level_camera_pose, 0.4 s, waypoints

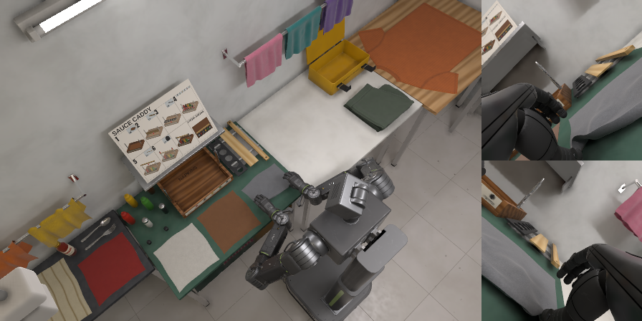R 72 1760 820, -36 82 44, -53 -57 63, 43, tips 12 12 104, 17 67 105, 3 67 105, -11 67 103, -23 69 92. L -69 1761 710, -37 82 44, 52 57 -63, 42, tips 12 -12 104, 18 -67 105, 4 -67 105, -10 -68 102, -23 -68 92. Base. Camera 1821, -9 87 48, 99 10 0
R518940455464582544447443563043t500500500i500500500m500500500r500500500l500500500 L483940428463582544552557437042t500500500i500500500m500500500r500500500l500500500 B500500500

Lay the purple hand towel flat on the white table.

R519934453467585540445448565044t500499500i500501500r500501500 L484934426467585541554553435044t500501500i500499500m500499500r500499500l499499500
